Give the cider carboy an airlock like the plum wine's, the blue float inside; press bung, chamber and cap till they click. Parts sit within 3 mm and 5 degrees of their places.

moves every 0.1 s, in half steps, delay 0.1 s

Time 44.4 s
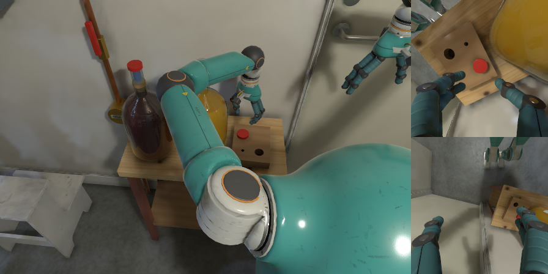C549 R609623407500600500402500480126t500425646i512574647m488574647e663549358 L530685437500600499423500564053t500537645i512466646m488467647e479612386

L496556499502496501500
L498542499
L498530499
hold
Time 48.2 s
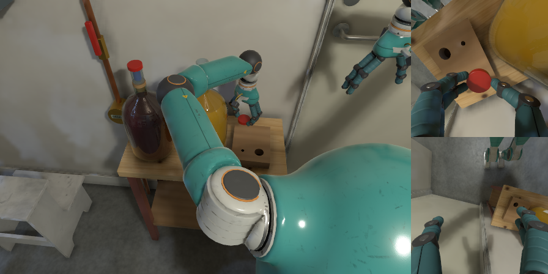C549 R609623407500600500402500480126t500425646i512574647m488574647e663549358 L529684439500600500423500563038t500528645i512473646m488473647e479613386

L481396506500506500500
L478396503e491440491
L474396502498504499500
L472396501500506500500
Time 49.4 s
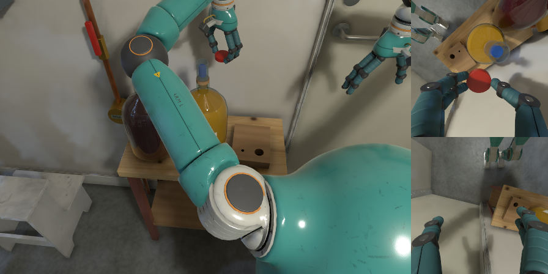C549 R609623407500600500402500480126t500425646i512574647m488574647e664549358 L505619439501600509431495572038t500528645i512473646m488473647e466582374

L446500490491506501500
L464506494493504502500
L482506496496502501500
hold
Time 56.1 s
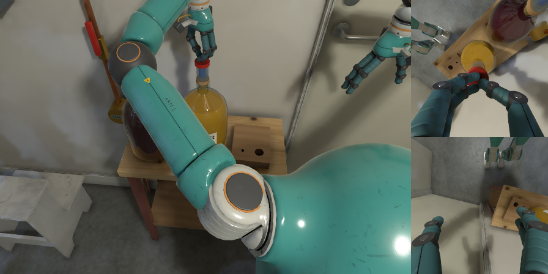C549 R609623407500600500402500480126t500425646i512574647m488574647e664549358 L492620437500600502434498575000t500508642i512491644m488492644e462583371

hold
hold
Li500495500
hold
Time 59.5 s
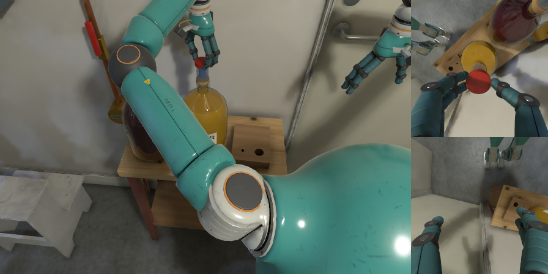C549 R609623407500600500402500480126t500425646i512574647m488574647e664549358 L492624436500600500434500575039t500528645i512473647m488472647e461585372

Lt500502500i500497500m500497500
L500498500t500503500i500496500m500496500
Lt500505500i500494500m500495500
hold
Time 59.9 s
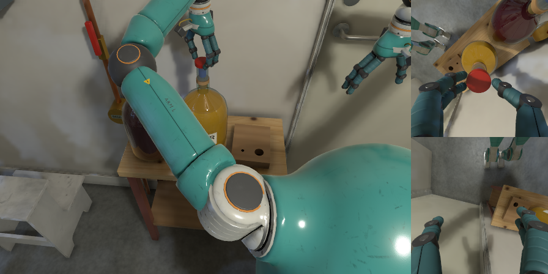C549 R609623407500600500402500480126t500425646i512574647m488574647e664549358 L493624436500600500434500575045t500531645i512470647m488469647e462585372

Li500497500
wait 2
L500494500502500501500
L500482500e502486494
L498468493t500509500i500492500m500492500
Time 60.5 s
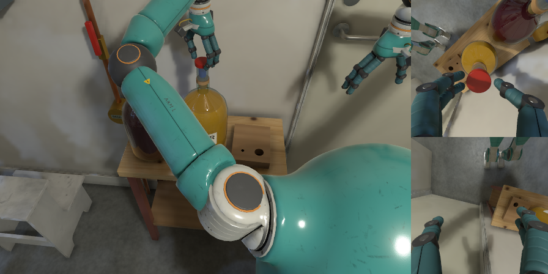C549 R609623407500600500402500480126t500425646i512574647m488574647e664549358 L493623436500600500434500575052t500535645i512466647m488466647e462585372

L493456483i500491500m500491500
L485460463498500499500t500508500e484468472
L474476439e458474448
L468490424e444490439
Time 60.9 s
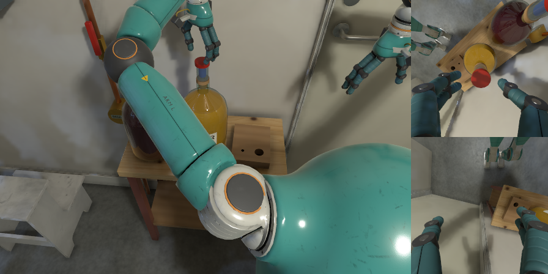C549 R609623407500600500402500480126t500425646i512574647m488574647e663549358 L491615432500600500434500575067t500543645i512459647m488458647e460579368

L465494421e444496435
L470496427
L475496437
L480498451
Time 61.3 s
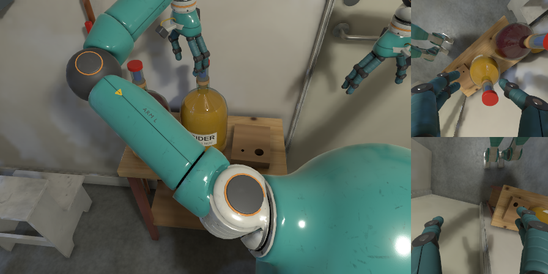C549 R609623407500600500402500480126t500425646i512574647m488574647e663549358 L484613415500600501434500575069t500544645i512458647m488457647e448578354

L487498468
L493500483
hold
hold
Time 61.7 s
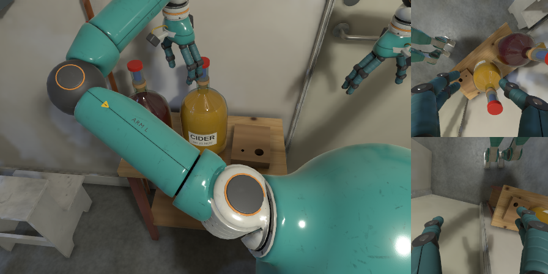C549 R609623407500600500402500480126t500425646i512574647m488574647e663549358 L481613407500600500434500575069t500544645i512457647m488457647e444578347

hold
hold
hold
hold
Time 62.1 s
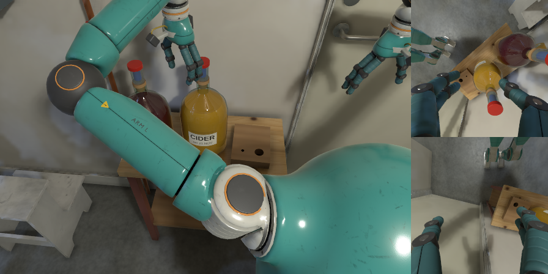C549 R609623407500600500402500480126t500425646i512574647m488574647e663549358 L481613407500600500434500575069t500544645i512457647m488457647e444578348

hold
hold
hold
hold
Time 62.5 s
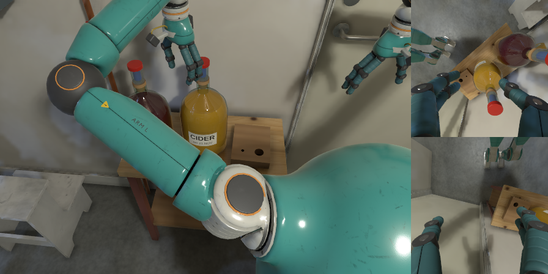C549 R609623407500600500402500480126t500425646i512574647m488574647e663549358 L481613407500600500434500575069t500544645i512457647m488457647e444578348

hold
hold
hold
hold
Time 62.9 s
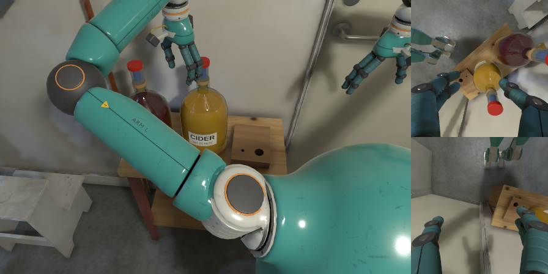C549 R609623407500600500402500480126t500425646i512574647m488574647e663549358 L481613407500600500434500575069t500544645i512457647m488457647e444578348

done
